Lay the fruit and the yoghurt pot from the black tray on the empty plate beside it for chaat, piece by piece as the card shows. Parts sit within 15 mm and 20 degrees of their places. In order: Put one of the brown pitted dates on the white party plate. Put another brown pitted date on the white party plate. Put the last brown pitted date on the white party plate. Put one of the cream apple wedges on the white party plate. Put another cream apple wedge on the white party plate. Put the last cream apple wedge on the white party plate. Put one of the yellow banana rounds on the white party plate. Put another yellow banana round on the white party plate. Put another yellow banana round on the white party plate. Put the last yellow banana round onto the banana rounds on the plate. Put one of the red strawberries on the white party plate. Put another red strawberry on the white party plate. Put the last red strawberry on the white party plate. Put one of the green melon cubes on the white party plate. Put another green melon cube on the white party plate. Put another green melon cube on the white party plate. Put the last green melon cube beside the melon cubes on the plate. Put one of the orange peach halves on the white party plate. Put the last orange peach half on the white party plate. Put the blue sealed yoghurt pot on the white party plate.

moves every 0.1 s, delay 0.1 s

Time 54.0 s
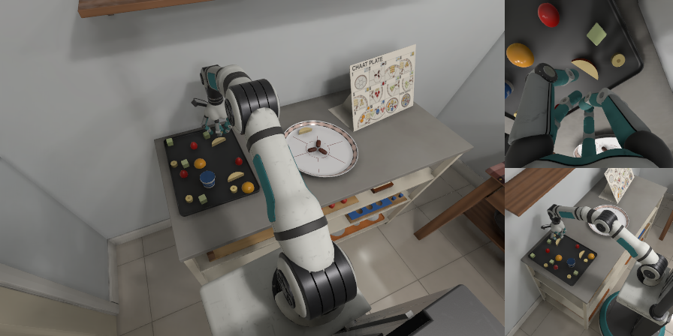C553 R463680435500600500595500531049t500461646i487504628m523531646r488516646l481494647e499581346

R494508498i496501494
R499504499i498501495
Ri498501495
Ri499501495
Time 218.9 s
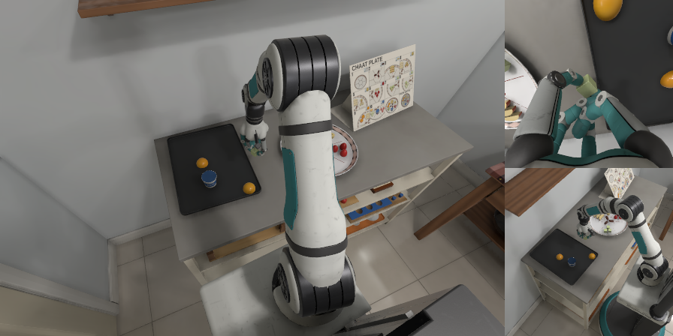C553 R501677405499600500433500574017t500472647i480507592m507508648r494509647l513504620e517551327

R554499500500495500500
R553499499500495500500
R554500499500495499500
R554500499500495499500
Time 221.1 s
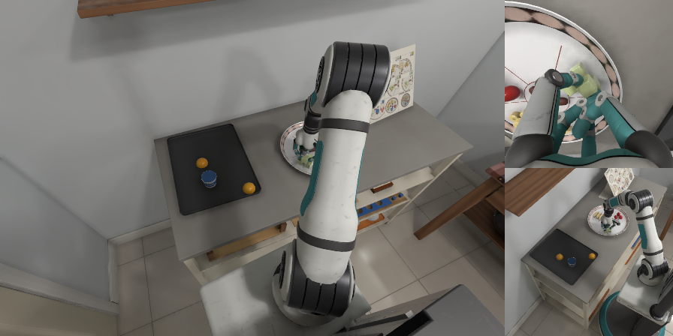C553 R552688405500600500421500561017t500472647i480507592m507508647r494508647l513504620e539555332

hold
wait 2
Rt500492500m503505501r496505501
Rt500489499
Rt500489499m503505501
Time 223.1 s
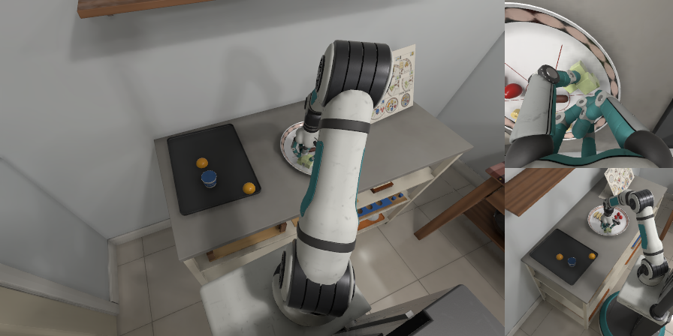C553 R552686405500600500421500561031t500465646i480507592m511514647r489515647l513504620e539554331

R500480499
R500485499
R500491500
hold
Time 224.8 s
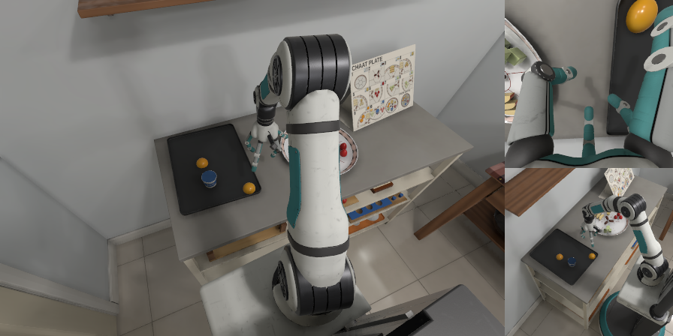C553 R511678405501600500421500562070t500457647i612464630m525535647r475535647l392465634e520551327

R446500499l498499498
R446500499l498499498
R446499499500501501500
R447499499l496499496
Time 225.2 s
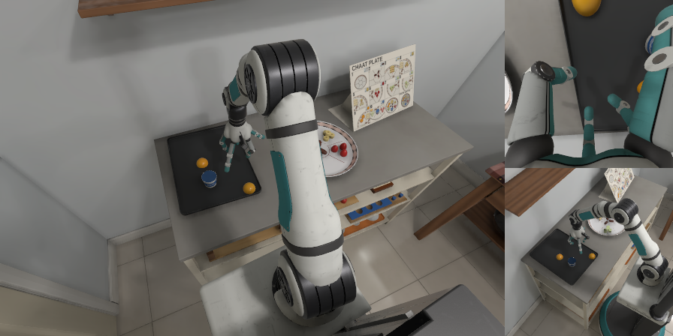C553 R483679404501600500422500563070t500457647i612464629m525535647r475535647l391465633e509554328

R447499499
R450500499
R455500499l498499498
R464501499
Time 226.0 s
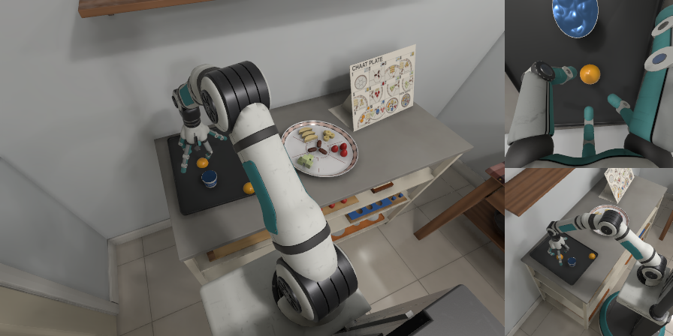C553 R446680404500600500423500564070t500457647i612464629m525535647r475535647l392465633e492564330

Rl498499498
R501499499
hold
Rl496499496
hold
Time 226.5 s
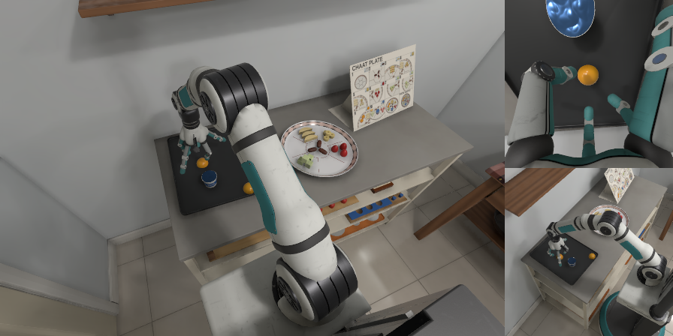C553 R445682404500600500423500564070t500457647i612464629m525535647r475535647l392465633e492565331

hold
hold
hold
R502499500
R503499500
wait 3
R501509501t500503500m498497500r502497500l495498496
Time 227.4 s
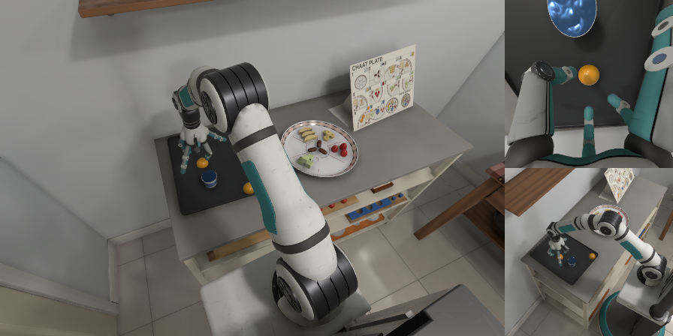C553 R446682404500600500423500564070t500457647i612464629m525535647r475535647l392465633e492564331

R502520501t500505500m497496500r503496500
R502528501m497496500
R501529501t500505500m497496500r503496500
R502523499t500505500m497496500r503496500
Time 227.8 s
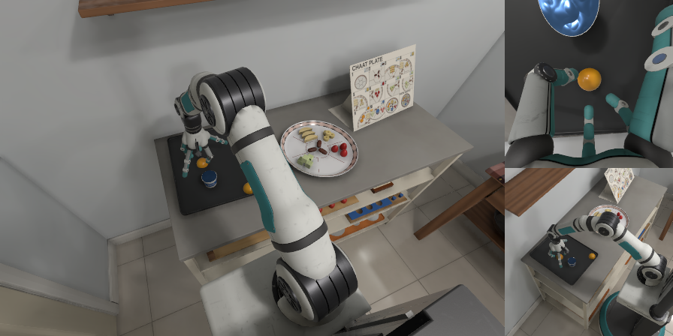C553 R446688404500600500423500564063t500460646i612464629m523532647r477532647l388464630e490569333

R502513499t500505500m497496500r503496500
R501505499t500505500m497496500r503496500
Rt500505500m497496500r503496500
Rt500505500m497496500r503496500
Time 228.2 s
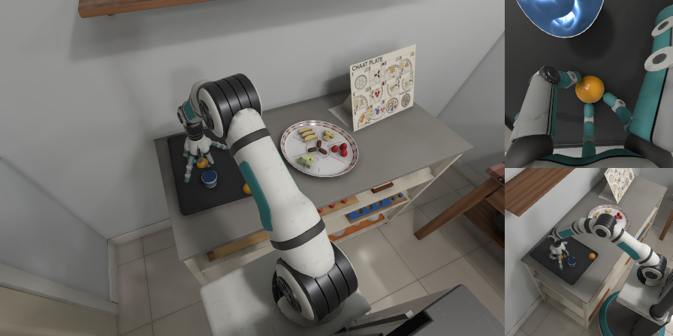C553 R446697405500600500423500564050t500467646i612464629m519527647r480527647l387463629e489572336

Rt500505500m497496500r503496500
Rt500499500m500499500r503496500
Rt500499500r503496500
Rt500505498i500500501m497496498r502498498l501500501
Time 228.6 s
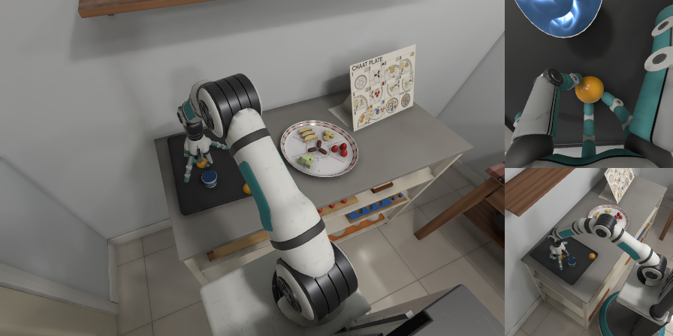C553 R446697405500600500423500564043t500470647i612464629m518525647r483523647l387463629e489572336

Rt500511496i497501503m495493497r503496497l505502505
R502500499t500514495i494502505m493491496r504493496l506502505
Rt500512495i494502505l506502505
Ri494502505r505492497l506502505
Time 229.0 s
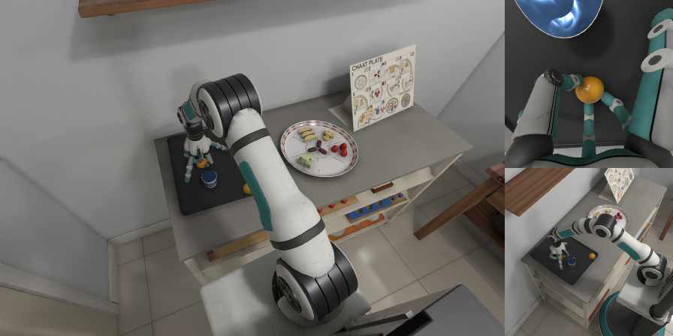C553 R446697405500600500423500564040t500473646i609465633m517524646r484522646l392465634e489572336

Rt500510496i494502505l506502505
Ri494502504m495491496l506502505
Ri494502504l506502504
Ri502499498l498499498
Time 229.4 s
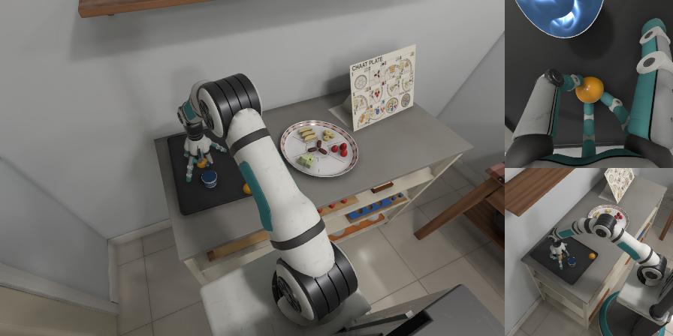C553 R446697405500600500423500564039t500473646i601467638m516523646r484522646l398467639e489572336

Rl498499498
Rl498499498
Ri504499497l498499498
Ri504499497
hold
Ri503499497l498499498
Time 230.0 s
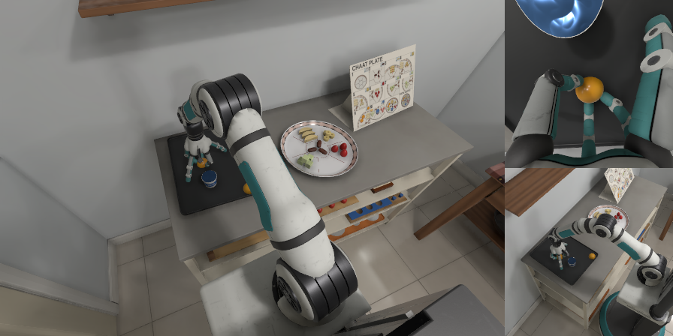C553 R446697405500600500423500564039t500473646i606465634m516523646r484522646l397466637e489572336

hold
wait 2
R501493500i503499497l493498494
R501486500
R501476500
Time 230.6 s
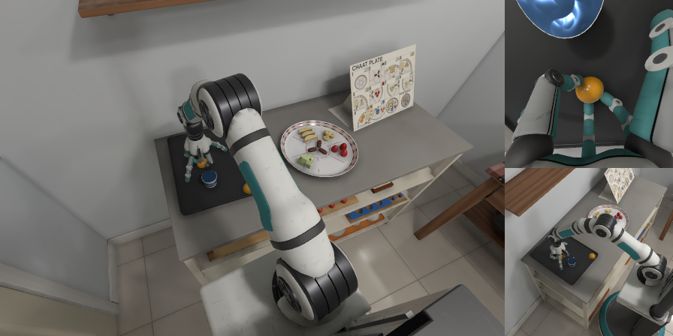C553 R446696404500600500423500564039t500473646i609465631m516523646r484522646l394465634e489572335

R503469500
R514468503
R527472507500499500500
R539482512
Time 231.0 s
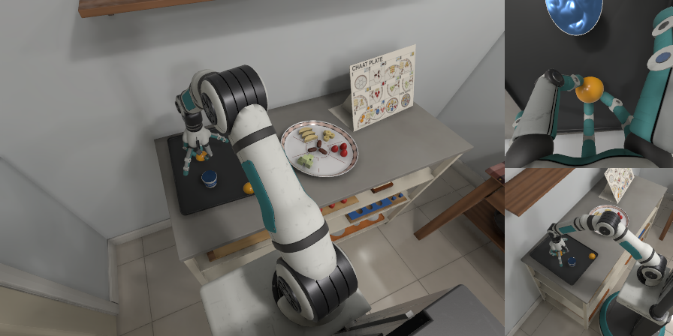C553 R448684405500600500423500564039t500473646i611464630m516523646r484522646l389463630e493565332

R548491514
R552497515
R552498516
R552499516500499499500
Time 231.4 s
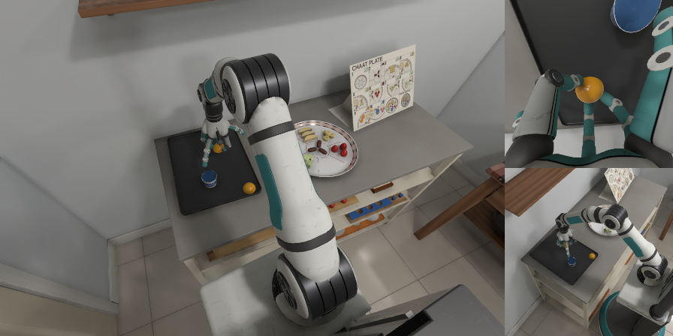C553 R468679411499600500423500563039t500473646i611464630m516523646r484522646l389463629e502561333

R552499515
R552499515
R552499515
R552500515500499500500
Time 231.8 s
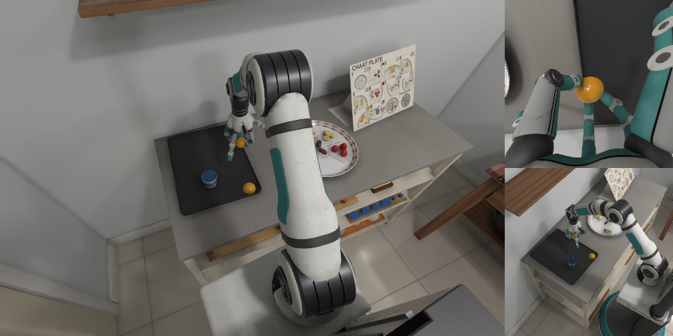C553 R491679419500600500422500562039t500473646i611464630m516523646r484522646l388463629e512561336

R552499515
R551499515
R551499515
R552499515501499499500
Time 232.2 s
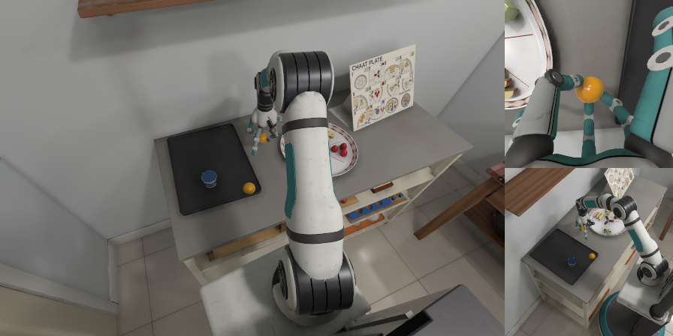C553 R513679426499600499421500562039t500473646i611464630m516523646r484522646l388463629e522563339

R552500514
R550502514
R548507514
R539517512
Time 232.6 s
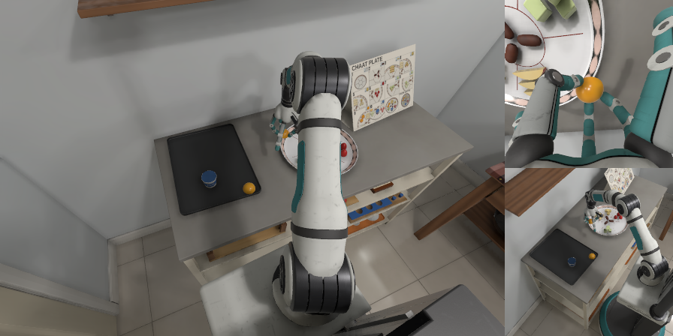C553 R536680433500600500421500561039t500473646i611464630m516523646r484522646l388463629e532568343

R528526508
R514529503
R504526500
R499518499
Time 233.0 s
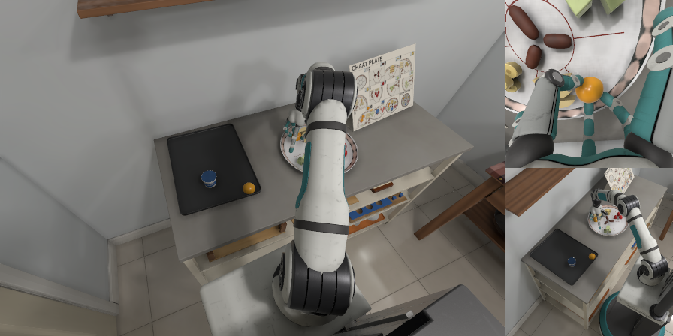C553 R549689436500600500421500561039t500473646i611464630m516523646r484522646l388463629e538577349

R499511499
hold
R499500499
hold
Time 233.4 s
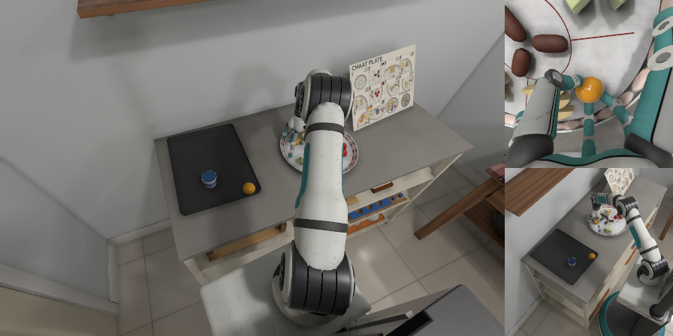C553 R549697437500600500421500561039t500473646i611464630m516523646r484522646l388463629e538580350

R500499499
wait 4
R499499498500499500500
R498499498
hold
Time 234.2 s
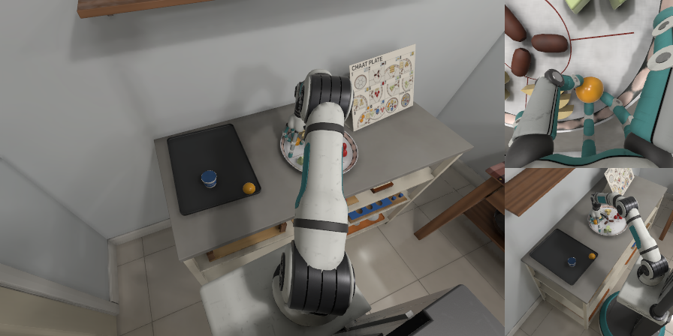C553 R549697436500600500420500561039t500473646i611464630m516523646r484522646l388463629e538580350

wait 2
R500500499t500505498i501500500m497496498r502496498
Rt500499500i500501500m500499500r500499500
Ri499500500m500501500r500501500
Rm501501500r500501500
Rt500499500r499501500
R500501499m501501500r499501500
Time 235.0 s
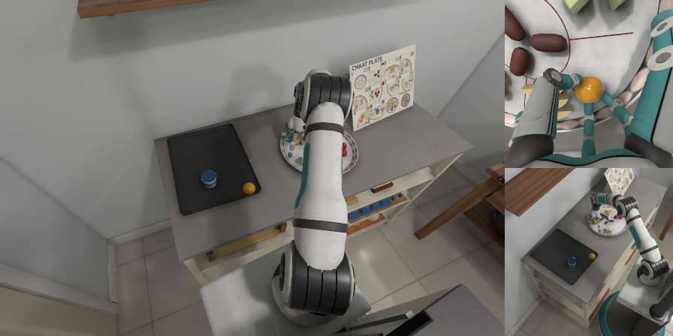C553 R549697437500600500420500560042t500471647i608465631m517525646r483523646l388463629e538580350

Rt500495500m503504500r497505500
Rt500491500i504499498m506508500r494508500
Rt500490500i503499499m506508500r493509500l499500500
Rt500495500i500500501m504505500r496505500
R500499499t500494501i501500500m505506501r495506501
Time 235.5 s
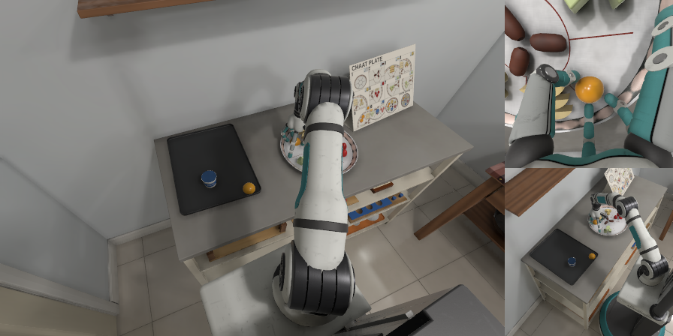C553 R549697437500600500420500560058t500463646i612464630m521530646r479530646l387463629e538580351

R500497499t500492500m507509501r494508500
R500492499t500494500m507509501r494508500
R499485498t500499500m506509501r499502500
R499476498t500502501m502504501r502498501
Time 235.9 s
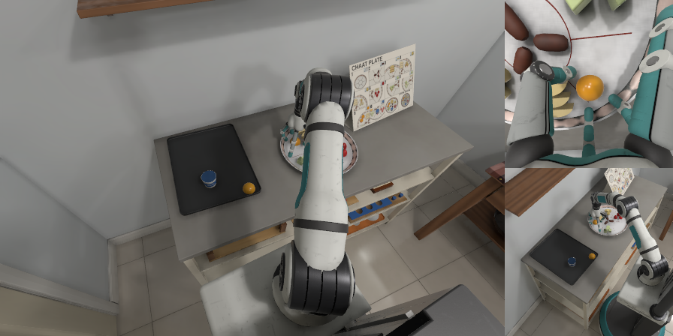C553 R549695436500600500420500560073t500456646i613463629m526535646r473536646l387463629e538579350

R498469496t500503500m497497500r503496500
R491468487500498500500m496495500r502497500
R482472477500496500500m496495500
R473482467500494500500m498497500
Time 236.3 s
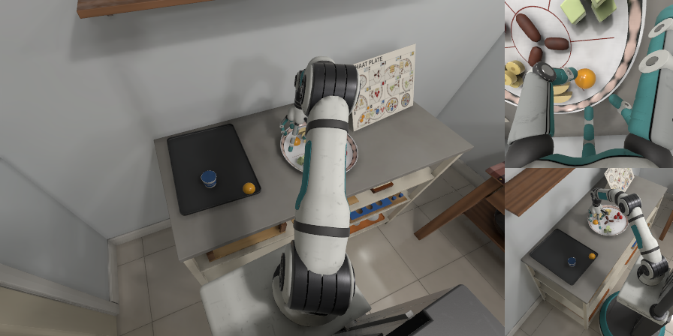C553 R546682433500600500419500559069t500459646i613463629m526536647r475534646l387463629e536571345

R467491460500493500500
R465496457499493500500
R465498457499493500500
R466500458500493501500
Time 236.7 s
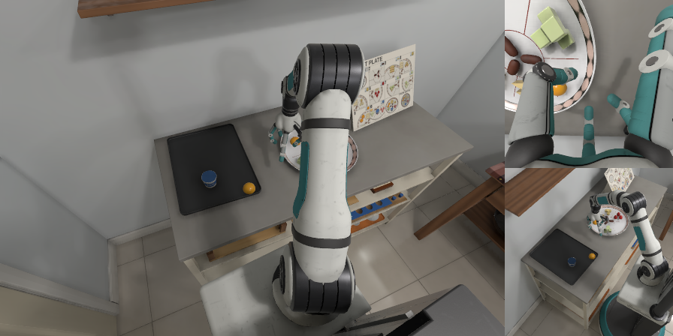C553 R531679416501600500413500550067t500459646i613463629m524534647r476534646l387463629e530557334

R466500458500492501500
R466499457499492500500
R466499457499492500500
R466499458499493501500
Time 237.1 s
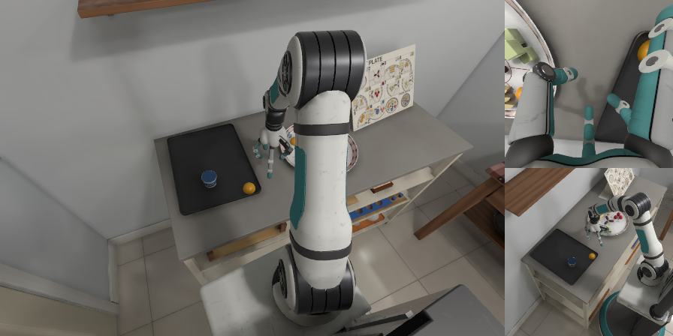C553 R516679397501600501408500539067t500459646i613463629m524534647r476534646l387463629e524548323

R467499459499493501500
R469501461500494500500
R473503466500495500500
R479507474499496501500
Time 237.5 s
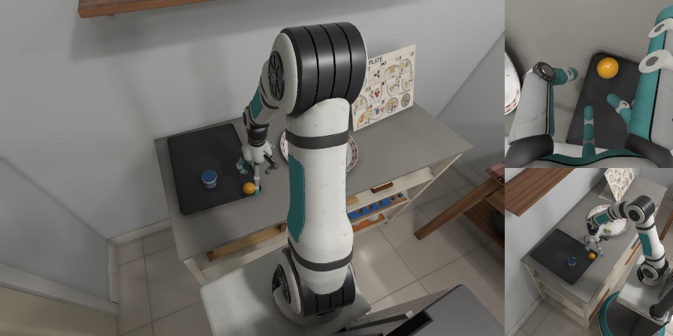C553 R503679381500600501405500531067t500459646i613463629m524534647r476534646l387463629e519542313

R486510482499497501500
R493511490
R498508495500499500500
R500504498
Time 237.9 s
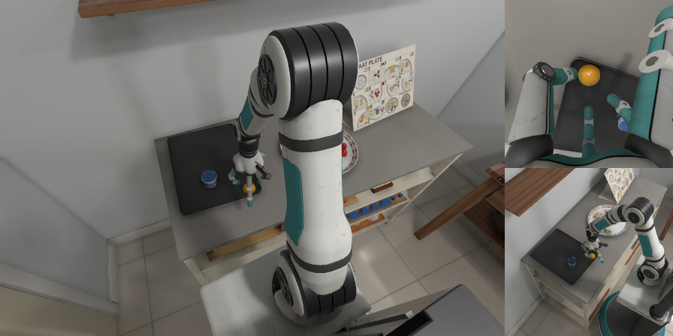C553 R496683373500600500404500526067t500459646i613463629m524534647r476533646l387463629e516541312

hold
hold
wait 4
R502500500
hold
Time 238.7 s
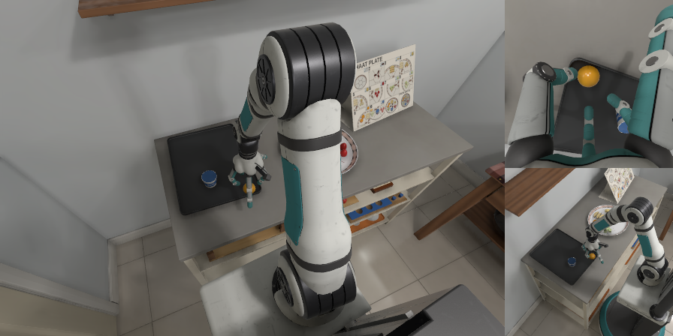C553 R496685372500600500403500526067t500459646i613463629m524534647r476533646l387463629e515542312

hold
R501506500
R502514500t500504500m497496500r502497500
R502521500r503496500
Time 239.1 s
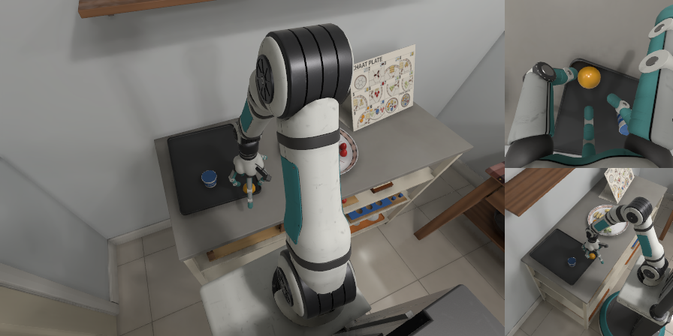C553 R496687373500600500403500526066t500459646i613463629m524534647r476533646l387463629e515542314

R502524499t500504500m497496500
R501520499t500504500m497496500r503496500
R501512499t500504500m497496500r503496500
Rt500504500m497496500
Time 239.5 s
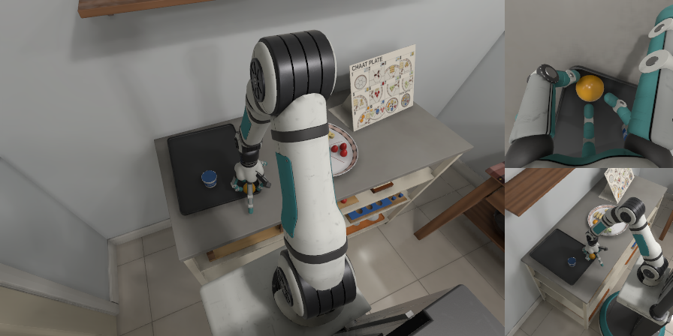C553 R496696373500600500403500526055t500465646i613464629m521528647r479529646l387463629e513547320

R501500499t500504500m497496500r503496500
Rt500504500m497496500r503496500
Rt500504500m497496500
Rt500504500m497496500r503496500
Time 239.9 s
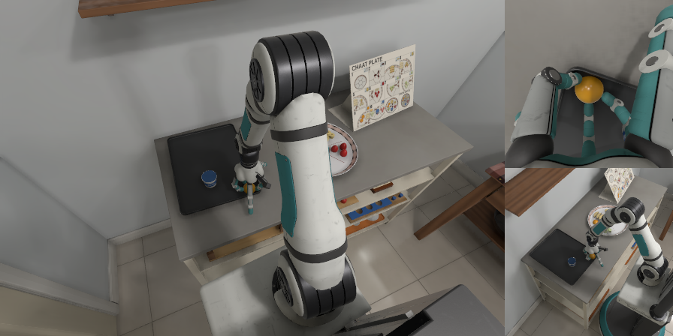C553 R496697373500600500403500526046t500469646i613464629m518525647r482525646l387463629e513547321

Rt500499500m501500500r503496500
Rt500501500m499499500r500499500
Rt500505498i499500501m497496498r502498498l501500501
Rt500510496i496501503m494493497r503495497l505502504
Rt500512495i493502506m493491496r505493496l506502505
Rl506502505
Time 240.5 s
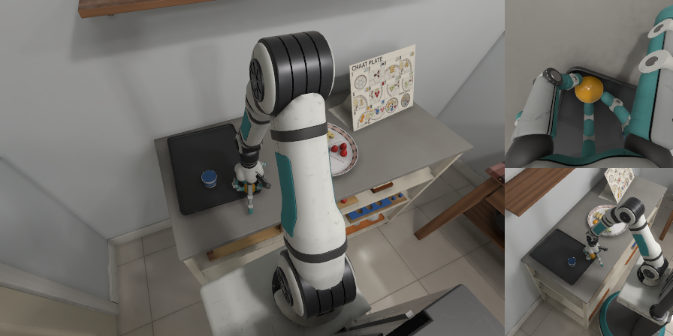C553 R496697373500600500403500526042t500470647i612464630m517523647r484523646l388463630e513548321

Ri494502505l506502505
Ri494502505m495492496r505493497l506502505
R501494500i494502505l506502504
R501486500i494502504l506502504
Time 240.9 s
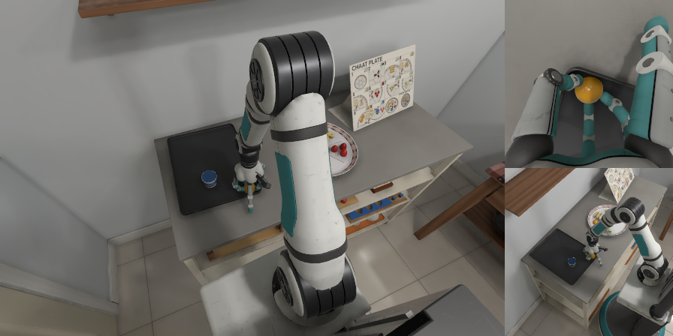C553 R496697373500600500403500526039t500472646i604466637m516523646r484522646l396466637e513548321

R501476499i497501502l506502504
R502470500500501501500l507502504
R510469508500507501500i498501501
R520473518500515500500
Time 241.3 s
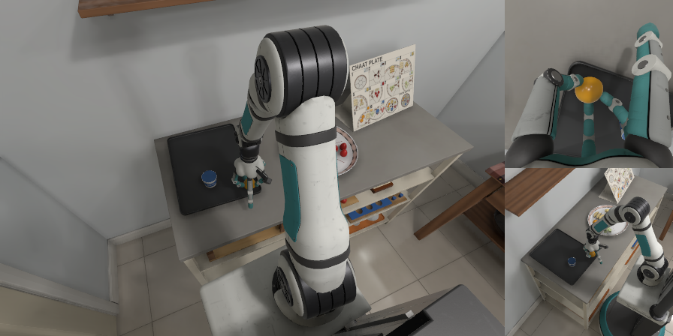C553 R496688373500600500404500526038t500472646i599468640m516522646r484522646l404469642e515543315

R529483527499521500500i497501502l504501502
R536492534499525500500i496501502
R539497537500527500500
R539499536500528499500i498501501l502501501
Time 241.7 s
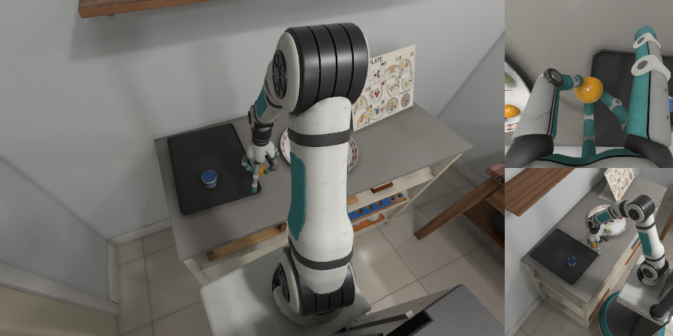C553 R508680384499600500416500554038t500472646i596469642m516522646r484522646l409470644e521543316

R539499535500529499500i498501501
R538499536501530500500
R538499536501529500500
R538500536500528499500i498500501
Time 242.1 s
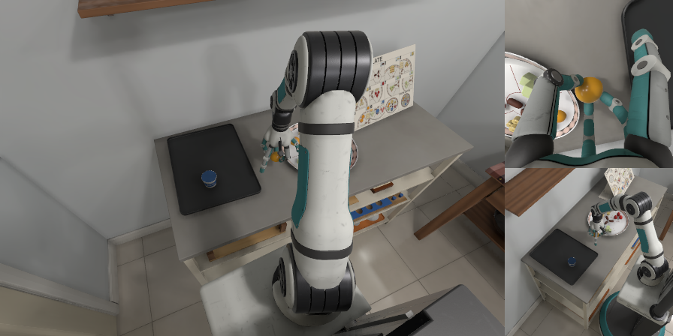C553 R525679401499600500448500585038t500472646i593470644m516522646r484521646l410471645e527549325

R538504536500527499500
R536509534501526500500
R529518526501522500500
R519526517501517499500
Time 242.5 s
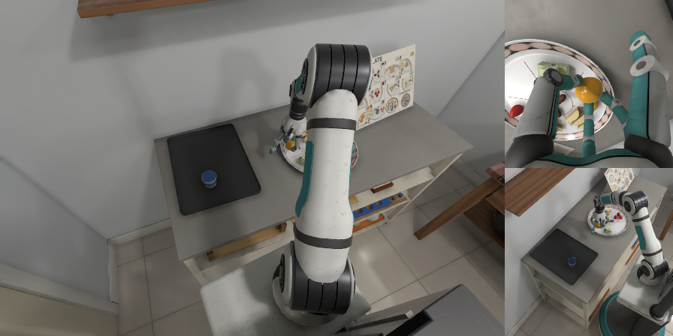C553 R540681415500600499483501599038t500472646i591470645m516522646r484521646l410471645e534558336

R509528508501509499500
R502525501
R499518499501500500500
R499511499
